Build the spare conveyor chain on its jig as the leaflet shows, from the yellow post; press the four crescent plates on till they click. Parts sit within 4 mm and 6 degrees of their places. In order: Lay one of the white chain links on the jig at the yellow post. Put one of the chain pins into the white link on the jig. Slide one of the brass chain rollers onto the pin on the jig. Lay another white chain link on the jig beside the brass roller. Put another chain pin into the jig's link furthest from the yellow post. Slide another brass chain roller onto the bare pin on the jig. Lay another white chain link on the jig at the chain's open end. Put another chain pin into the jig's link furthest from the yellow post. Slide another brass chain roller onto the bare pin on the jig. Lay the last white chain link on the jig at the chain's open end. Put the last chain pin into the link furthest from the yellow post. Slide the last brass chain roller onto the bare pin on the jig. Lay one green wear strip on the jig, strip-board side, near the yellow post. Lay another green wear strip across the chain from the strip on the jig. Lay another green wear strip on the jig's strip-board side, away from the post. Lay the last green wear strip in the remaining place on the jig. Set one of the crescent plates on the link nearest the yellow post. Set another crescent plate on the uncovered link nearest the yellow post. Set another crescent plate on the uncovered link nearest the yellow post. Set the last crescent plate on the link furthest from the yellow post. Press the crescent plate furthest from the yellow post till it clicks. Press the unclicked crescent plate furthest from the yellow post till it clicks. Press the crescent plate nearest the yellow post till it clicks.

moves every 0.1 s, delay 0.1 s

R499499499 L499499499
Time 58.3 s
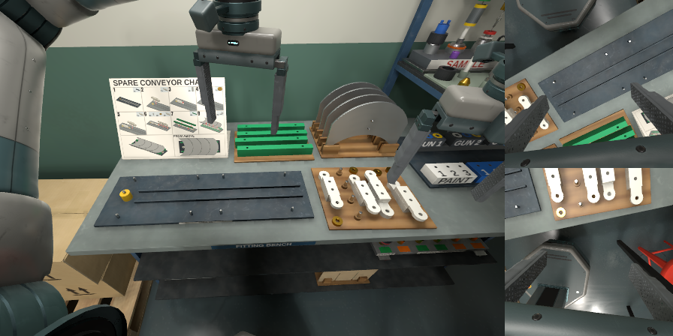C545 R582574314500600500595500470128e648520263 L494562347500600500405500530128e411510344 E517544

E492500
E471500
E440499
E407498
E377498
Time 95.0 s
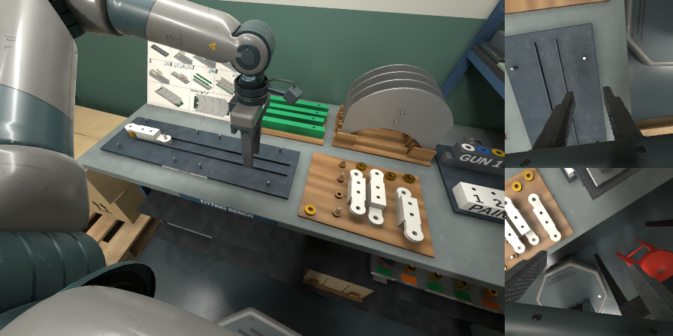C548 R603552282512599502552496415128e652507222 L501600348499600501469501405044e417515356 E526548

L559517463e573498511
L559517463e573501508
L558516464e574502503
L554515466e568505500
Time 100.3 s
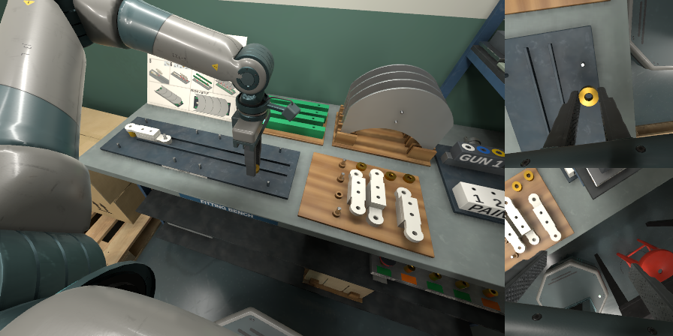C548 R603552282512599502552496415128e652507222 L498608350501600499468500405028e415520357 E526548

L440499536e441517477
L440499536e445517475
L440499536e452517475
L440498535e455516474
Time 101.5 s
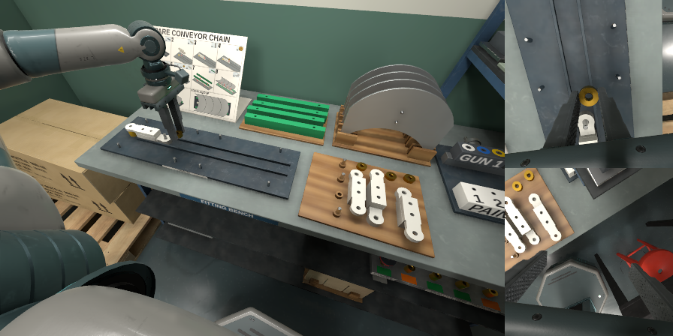C548 R603552282512599502552496415128e652507222 L437608386501600499468499405028e371537333 E526548

L467508520
L482511511
L493509504
hold
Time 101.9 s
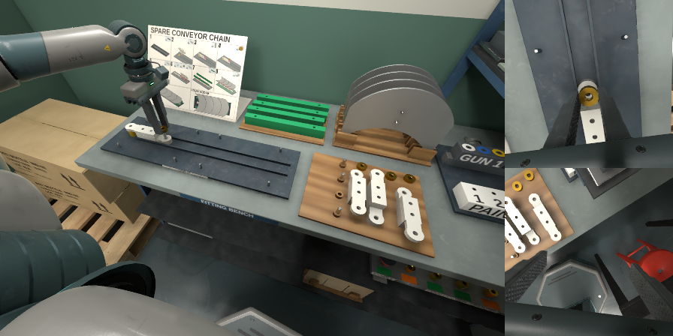C548 R603551282512599502552496415128e653507222 L424610394501600499468499405028e368539330 E526548

hold
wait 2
L501499499
L502499499
L503499499
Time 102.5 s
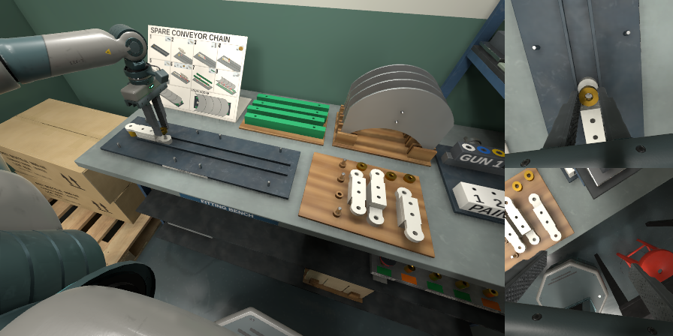C548 R603551282512599502552496415128e652507222 L424612394500600500468500405028e368539330 E526548

hold
hold
hold
hold
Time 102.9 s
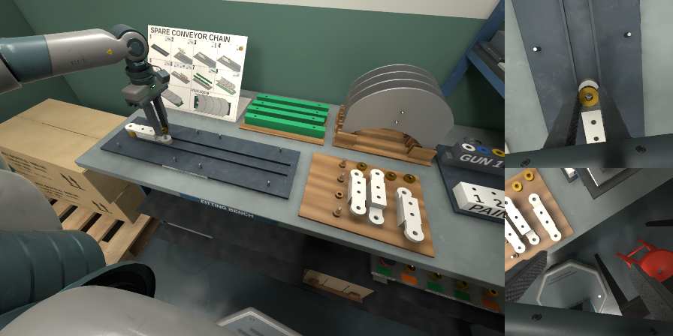C548 R603551282512599502552496415128e652507222 L424612394500600500468500405028e368539331 E526548

L499500499
L498502499
L498504499
L499505499
L500505499501500500500
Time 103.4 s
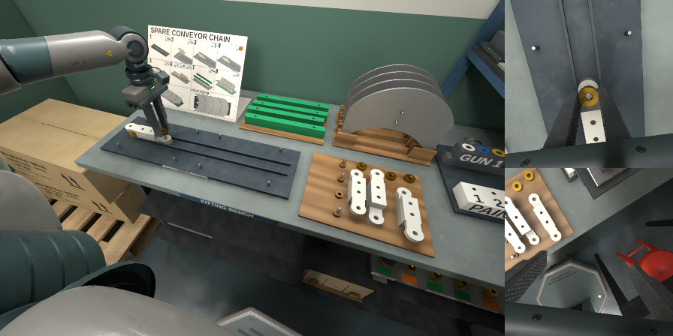C548 R603551282512599502552496415128e652507222 L424613394500600500468500405028e368540330 E526548

L501505499
L501506499
L500506499
L500506499
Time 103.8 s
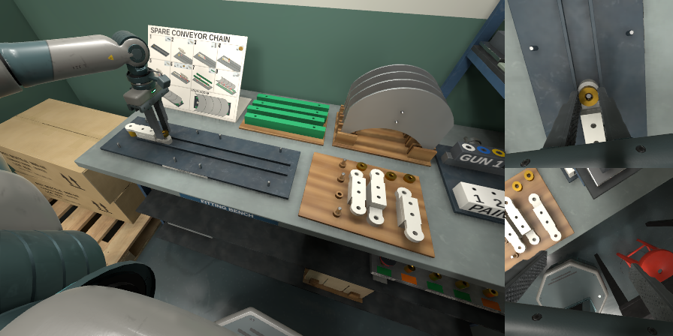C548 R603551282512599502552496415128e652507222 L424616394500600500468500405028e368540330 E526548

L500505499
L500505499
L500505499
L500504499
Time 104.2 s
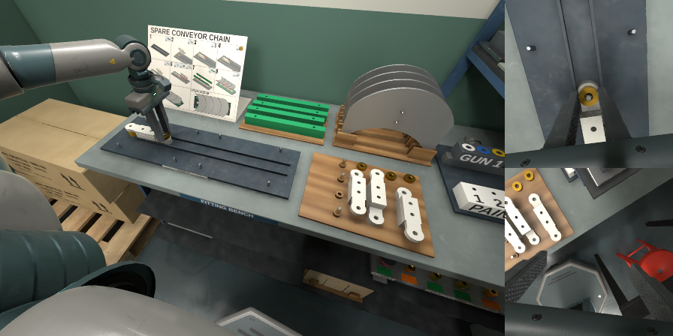C548 R603551282512599502552496415128e652507222 L424618394500600500468500405028e368541330 E526548

hold
hold
L500499498500500500512
hold
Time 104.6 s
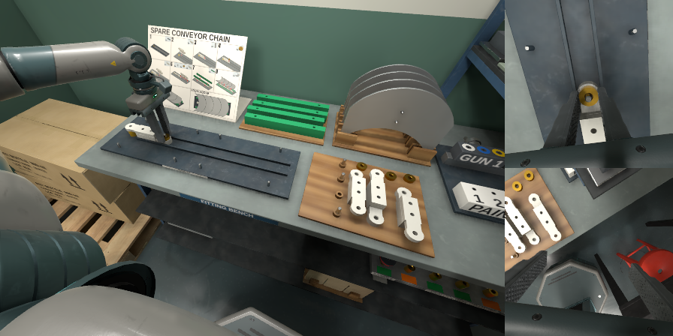C548 R603551282512599502552496415128e652507222 L424619394500600500468500405029e368541331 E526548

hold
L501492499
L501484499
L505471498500499500500
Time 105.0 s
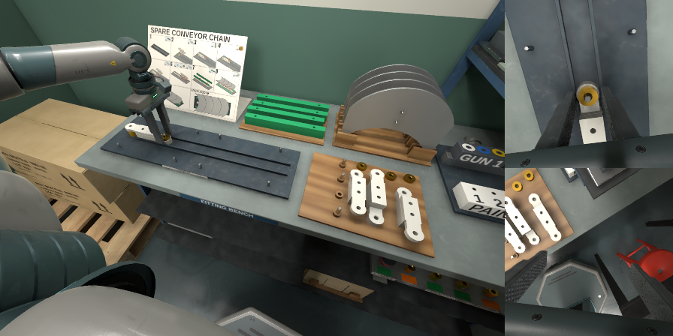C548 R603551282512599502552496415128e653507222 L424618394500600500468500405040e368541330 E526548

L511462495500497500512
L529464487500493500500
L548472479500488500500e517482515
L565482471500484500500e526478522
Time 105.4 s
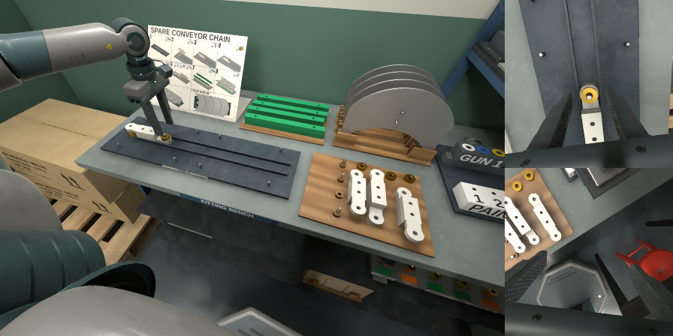C548 R603551282512599502552496415128e653507222 L429607392501600500473501404052e368539331 E526548

L575486468500482500500e533475527
L578487466500481500500e540474530
L579487466500480500500e547473532
L579487465499480499500e551472531
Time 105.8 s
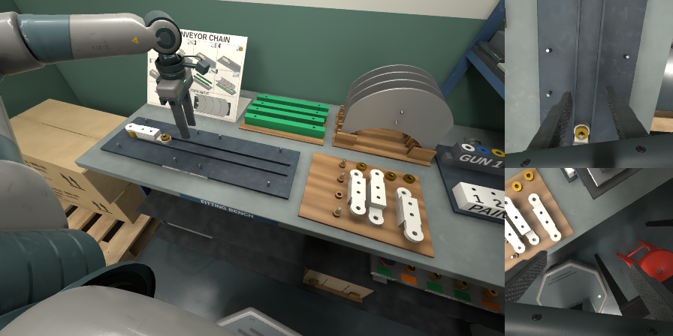C548 R603552282512599502552496415128e652507222 L453603382500600501493501400052e378531339 E526548

L580488465499480499500e557472531
L580487465499480499500e562472529
L580488465500480499500e568473527
L580489465500480499500e571473523
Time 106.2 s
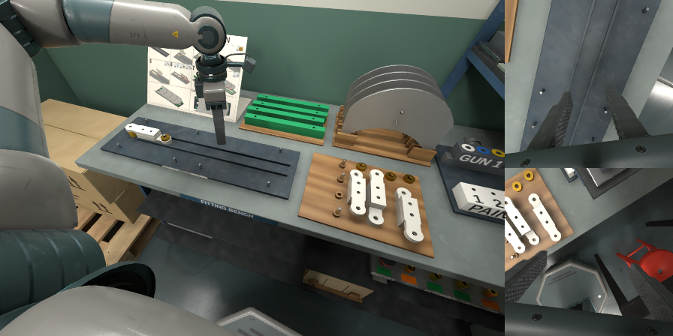C548 R603552282512599502552496415128e652507222 L480599371499600500517500401052e396521349 E526548

L580491465500480499500e575475520
L580494466500480499500e579477516
L579497466499480499500e581481512
L579502466500480499500e583486508
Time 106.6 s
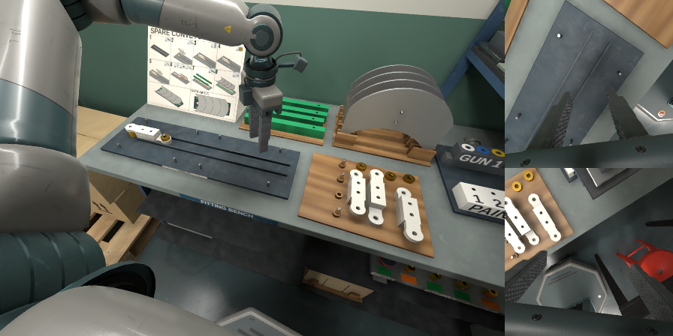C548 R603552282512599502552496415128e652507222 L507596360499600501539501408052e421512356 E526548

L579506466500480499500e584489503
L579510466500480499500
L579512466500480499500
L578513466500480499500
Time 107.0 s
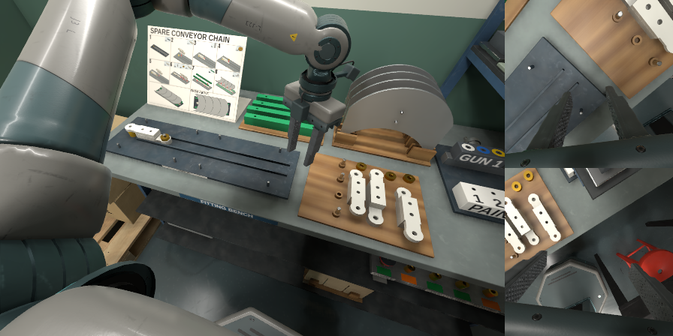C548 R603552282512599502552496415128e652507222 L534598349499600500560501420052e449507358 E526548

L578514466500480499500
L577514467500480499500e582507480
L578514467500480498500
L577514468501480499500
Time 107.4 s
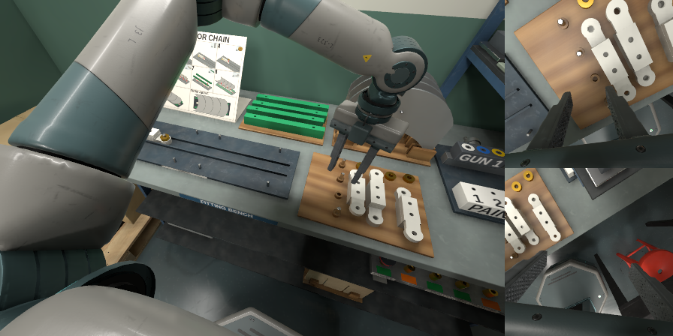C548 R603552282512599502552496415128e652507222 L560603337499600500577501436052e478509353 E526548

L577514467501481499500
L574513469501482499500
L568512471500483498500
L554509478500486498500
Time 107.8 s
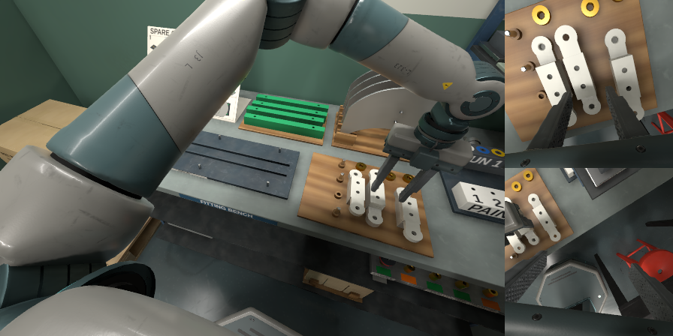C548 R603552282512599502552496415128e652507222 L586608326499600500589501454052e504513342 E526548

L538506485500490498500
L521502492501494499500
hold
L502499499
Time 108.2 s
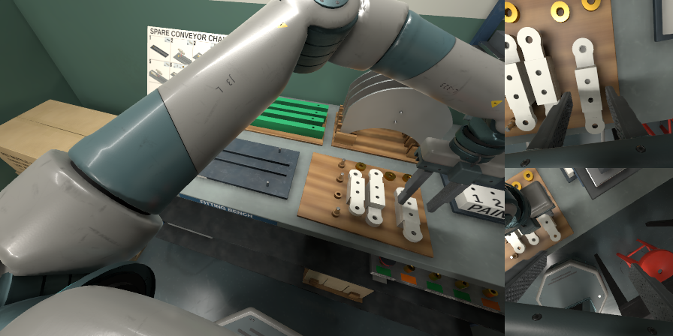C548 R603552282512599502552496415128e651507222 L599611321499600500594501465052e517519334 E526548

L500499500500500499500
L499499500
hold
L498501500
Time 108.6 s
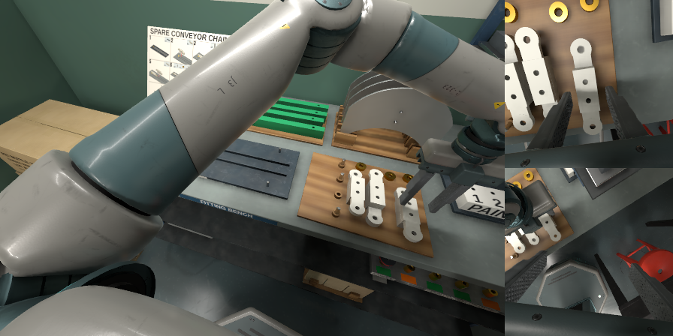C548 R603552282512599502552496415128e651507222 L599611321500600500594500465052e518519333 E526548

L498505500
L497512501
L497519501
L497522500
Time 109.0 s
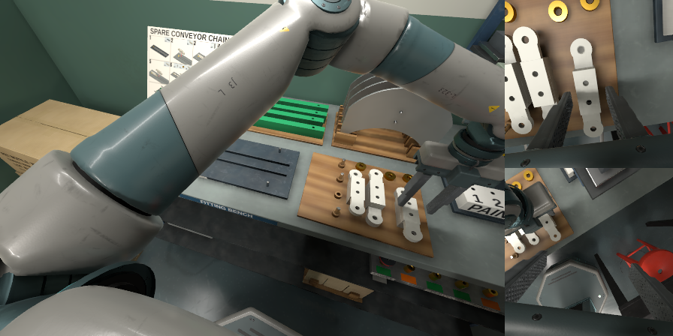C548 R603552282512599502552496415128e652507222 L599613321500600500594500465052e518520334 E526548

L497521500
L498516499
hold
hold
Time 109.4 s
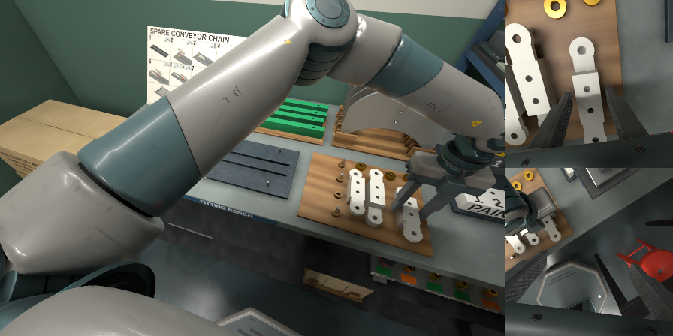C548 R603552282512599502552496415128e651507222 L598620321500600500594500465052e519524335 E526548

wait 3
L498499500
L497499500
hold
hold
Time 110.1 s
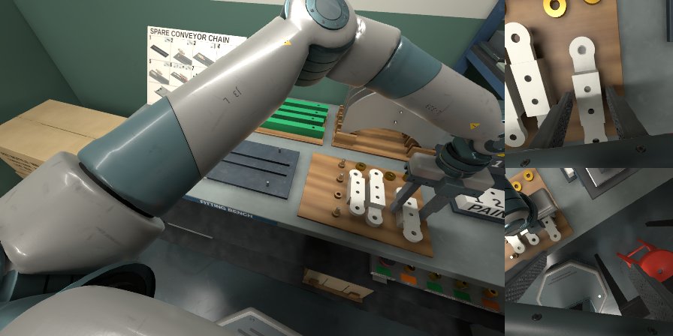C548 R603552282512599502552496415128e651507222 L598621321500600500594500465052e519524335 E526548

hold
L498499500500500500460
L498499500500500500460
L498499500500500500462
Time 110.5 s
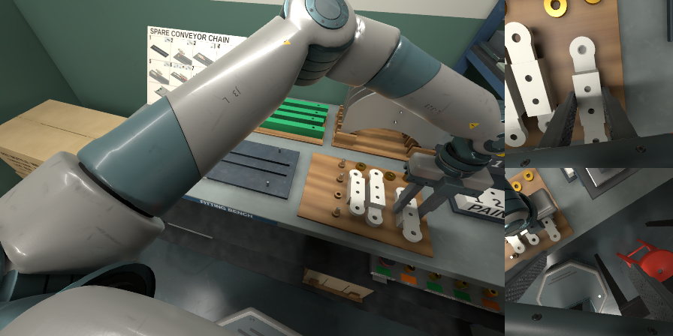C548 R603552282512599502552496415128e651507222 L598621321500600500594500465035e519524335 E526548

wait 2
L499494500
L499488500
L500474500
L499460499
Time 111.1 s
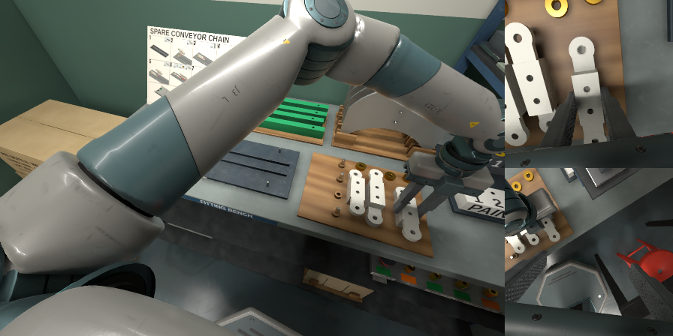C548 R603552282512599502552496415128e651507222 L598620322500600500594500465035e518524335 E526548

L491456503500503499500
L477464508500506500500
L460478516500511500500e464480521
L445489523500515500500e453483528
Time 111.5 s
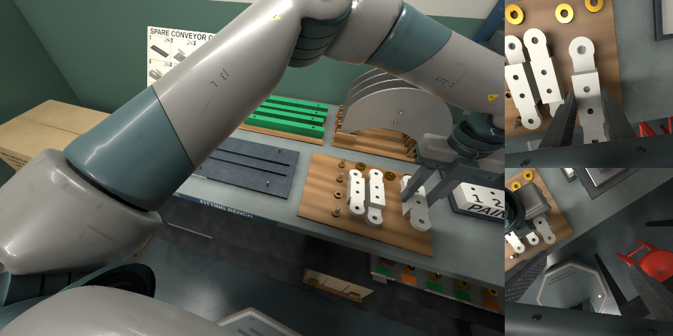C548 R603552282512599502552496415128e651507222 L595607323500600500593500463035e514516336 E526548

L436495527500517500500
L432498528500518500500
L431498527500518501500
L431499527500519501500
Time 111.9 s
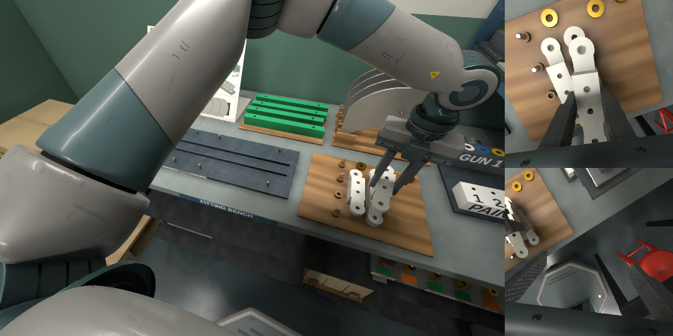C548 R603552282512599502552496415128e652506222 L576605331501600500584499446035e496510346 E526548

L431498528500519501500
L432498528500519501500
L431498528499519501500
L431498528500519501500e432505515
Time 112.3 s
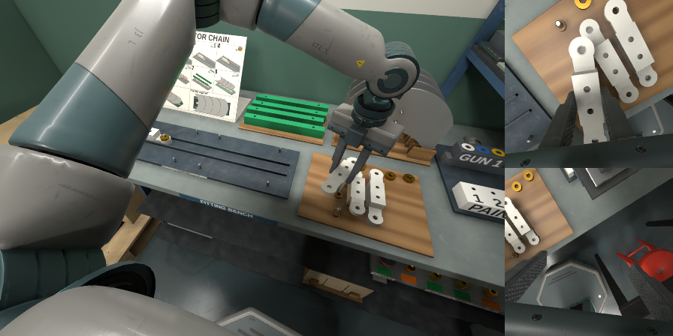C548 R603552282512599502552496415128e652507222 L554605340501600500571500429035e474510355 E526548

L431499528500518500500e431505511
L432499528500518500500e431506507
L432499527500518500500e430509504
L432498528500519501500e430513501
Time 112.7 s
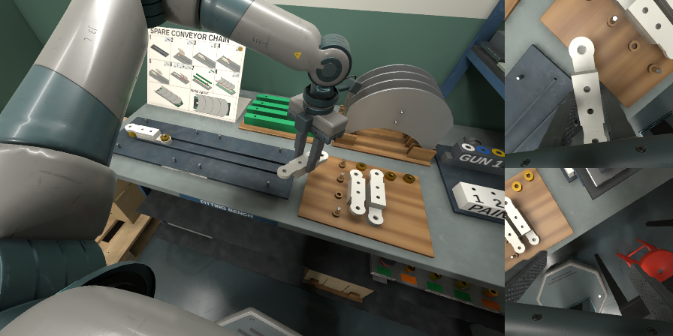C548 R603552282512599502552496415128e652507222 L531605350501600500554500416035e450511359 E526548

L431498528500519501500e431512496
L431498528500519501500e432515493
L432499528500519500500e433515489
L432498527500519500500e436517486
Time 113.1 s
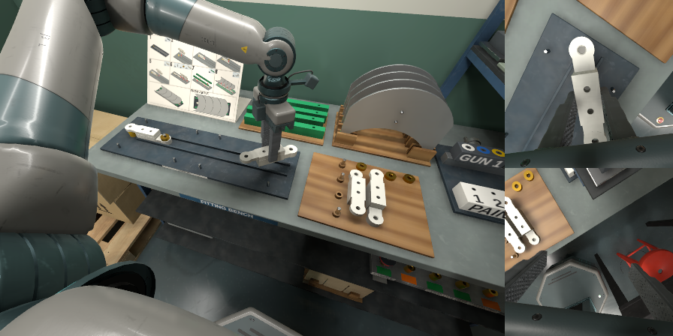C548 R603552282512599502552496415128e652507222 L508605360500600500533499406035e426515358 E526548

L432499527500518500500e439518483
L432498528500518501500e440518480
L432499528501518501500e444518478
L432498528501519501500e447518476
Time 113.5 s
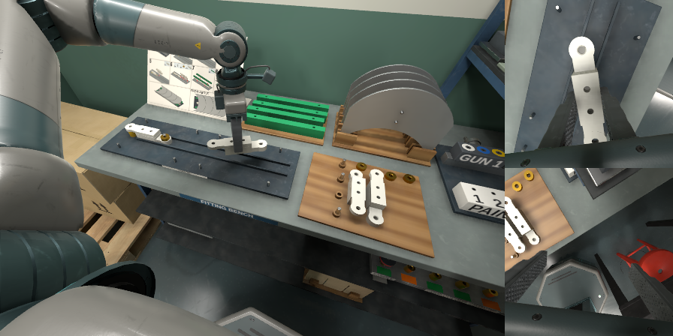C548 R603552282512599502552496415128e652507222 L486604369501600499512499401035e403521353 E526548

L432498527500519501500e451518475
L433498528500519500500e456519475
L433499528500519501500e461518476
L434500527501518501500e466518477
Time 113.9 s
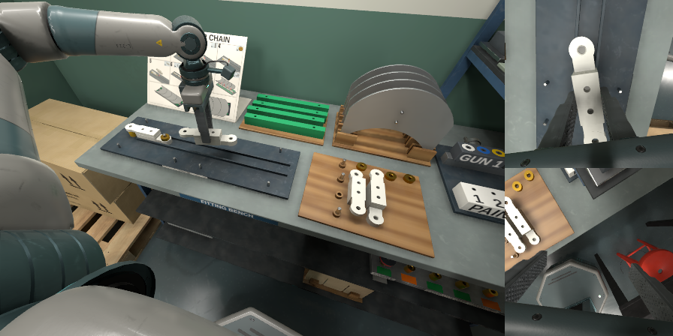C548 R603552282512599502552496415128e652507222 L463604379501600499490499400035e386528344 E526548

L443507523501516501500e473517481
L457518517501512500500e482516487
L474524511500508500500
L488525505
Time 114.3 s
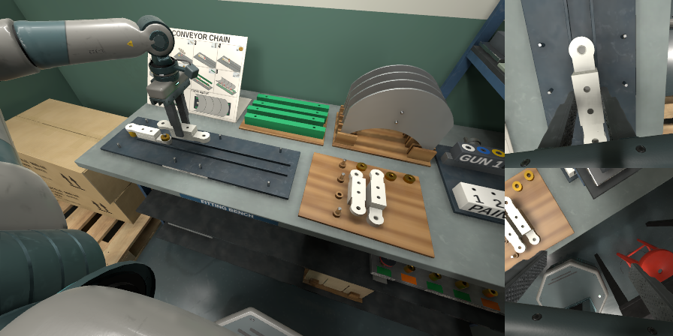C548 R603552282512599502552496415128e653507222 L443607387500600499472500404035e375534337 E526548

L496517501
L500509499
hold
L500499499
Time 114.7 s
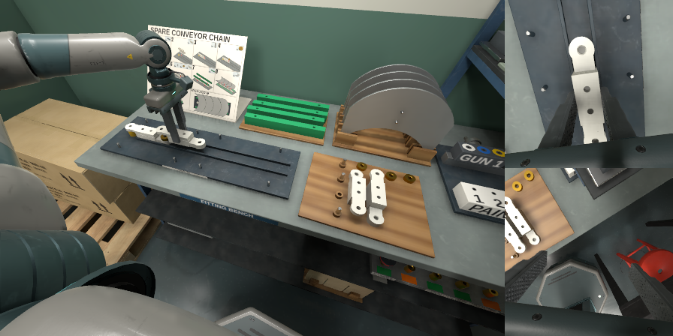C548 R603552282512599502552496415128e652507222 L440614389500600499468499405035e374536336 E526548

hold
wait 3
L502498498
hold
hold
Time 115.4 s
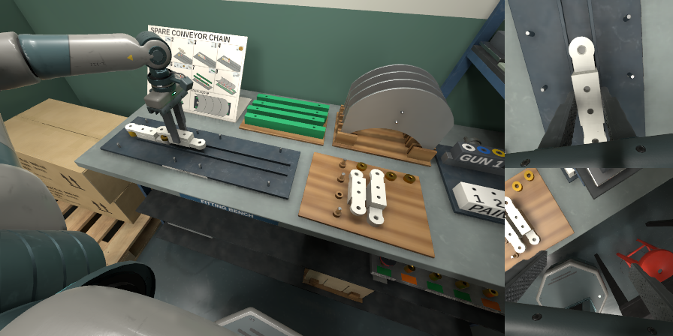C548 R603551282512599502552496415128e652507222 L440614389500600499468499405035e374536336 E526548

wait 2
L500499499
L501501500501500501500
L501504501
L501505501
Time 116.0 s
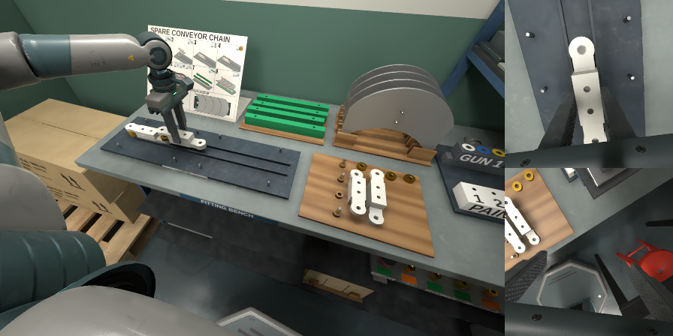C548 R603551282512599502552496415128e652507222 L440614389500600499468500405035e374536336 E526548

L500505500
L500504498
hold
L500503497
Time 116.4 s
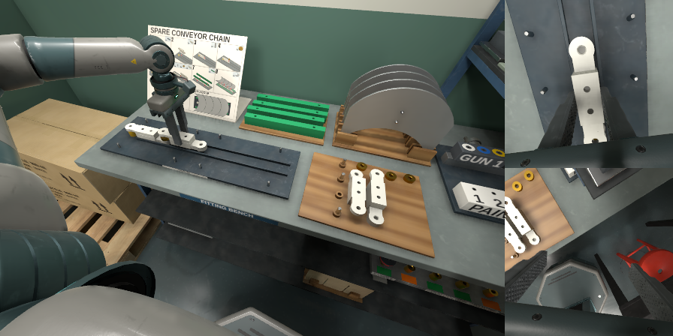C548 R603552282512599502552496415128e652507222 L440617389499600500468500405035e374537337 E526548

L500504498
L500505500
L500504500
hold
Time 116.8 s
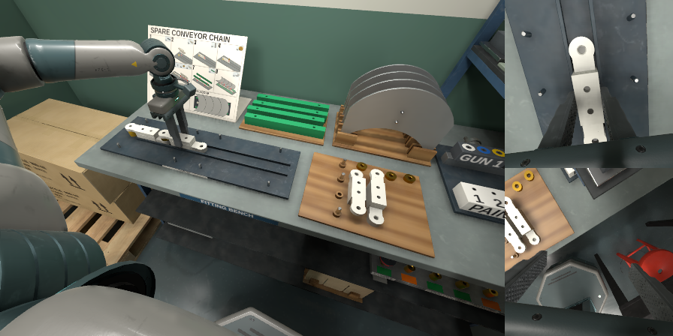C548 R603552282512599502552496415128e652507222 L440618389499600500468500405035e375537337 E526548

hold
hold
L500499499500500500514
hold
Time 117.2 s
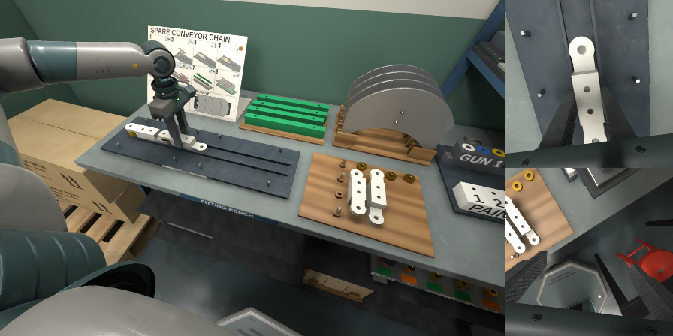C548 R603552282512599502552496415128e652507222 L440619389500600500468500405035e374538337 E526548

hold
hold
L500496499
L500490499
L501479498
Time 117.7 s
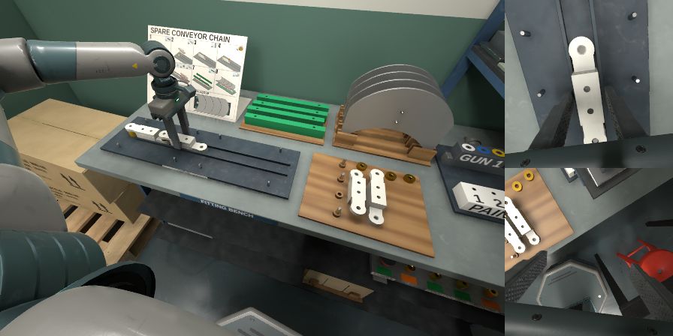C548 R603552282512599502552496415128e652507222 L440619389500600500468500405049e374538337 E526548

L504467497
L515462494
L531466490e518480512
L548474485e528475519
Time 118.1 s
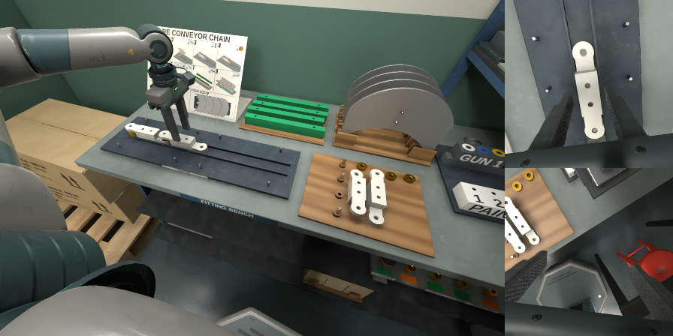C548 R603551282512599502552496415128e653507222 L443609388500600500468500405049e375536337 E526548

L559481482
L565484480
L567485479
L567485478500500500480
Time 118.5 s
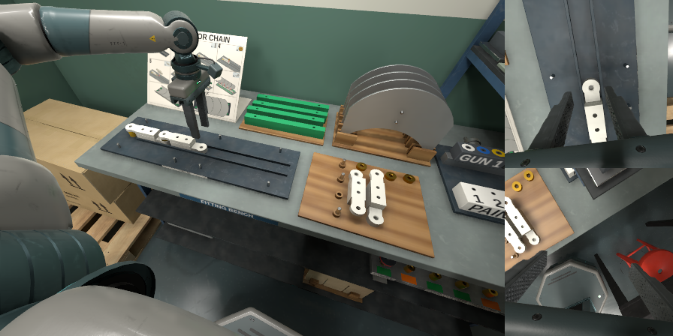C548 R603552282512599502552496415128e652507222 L462603383499600500468500405049e385528344 E526548

L567485478e553477524
L567486479e555478522
L568488479e558479520
L568492479e560483518
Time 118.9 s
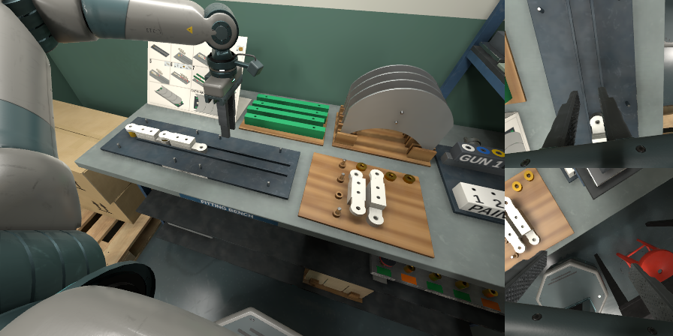C548 R603552282512599502552496415128e652507222 L485598376498600500468500405029e402520352 E526548

L568496479e562486516
L568500479e564490514
L568504478e565493512
L567508479
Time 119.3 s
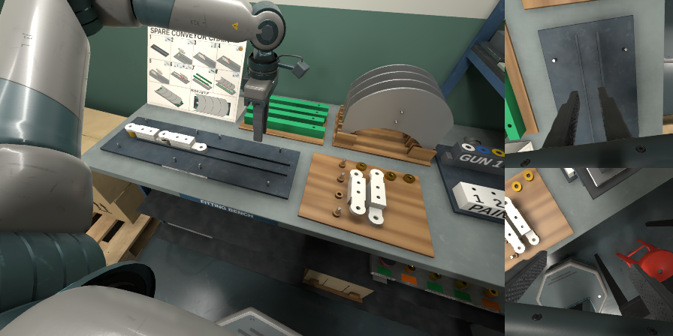C548 R603552282512599502552496415128e652507222 L508597369499600500468500405029e423514357 E526548

L566512479
L566515479
L566516479
L566516479e567509499
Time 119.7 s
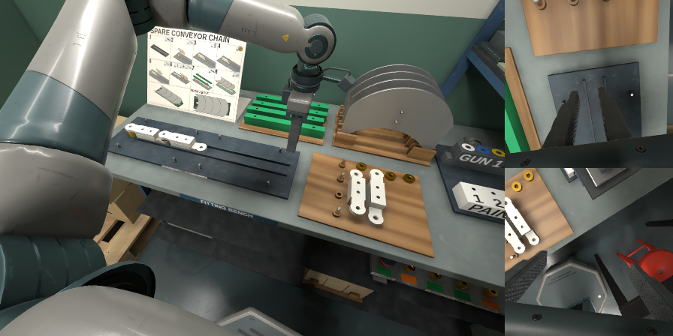C548 R603552282512599502552496415128e652507222 L530601362498600500468500405029e445514360 E526548

L566516480e567510495
L563516480e565511492
L559516481
L551513484
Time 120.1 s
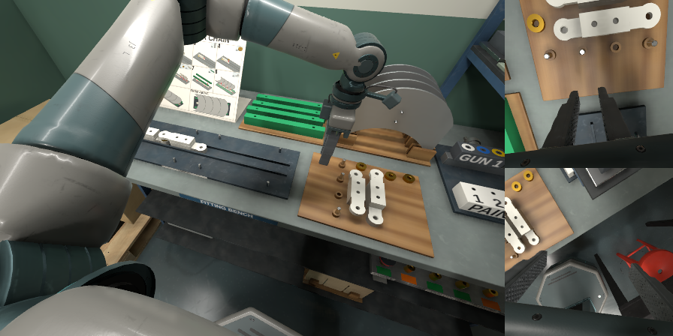C548 R603552282512599502552496415128e652507222 L552607356498600500468499405029e468517359 E526548

L538510488
L524505493501499498500
L511502496
hold
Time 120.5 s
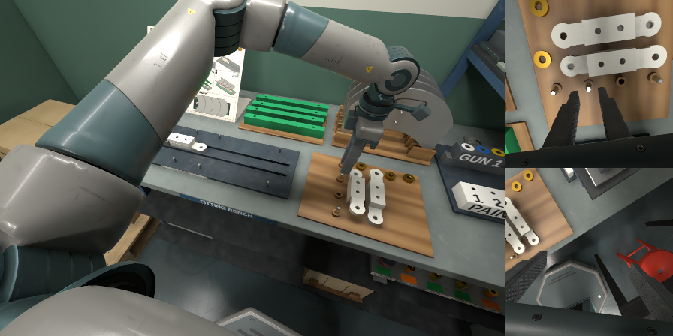C548 R603552282512599502552496415128e652507222 L565611352499600500469500405029e483521356 E526548

hold
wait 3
L498499500
L497500500
hold
